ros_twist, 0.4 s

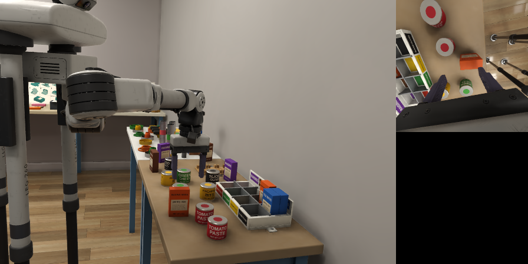R 558 -5 129, 1 0 -100, -93 -36 -1, 74. Base. Camera 621 -958 452, -4 98 -20, 100 6 6

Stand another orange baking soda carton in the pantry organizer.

twist: {linear: {x: -0.052, y: -0.016, z: -0.003}, angular: {x: 0.01, y: 0.00, z: -0.30}}
gripper: {position: 0.074}
cmd_vel: {linear: {x: 0.000, y: 0.000}, angular: {z: 0.000}}
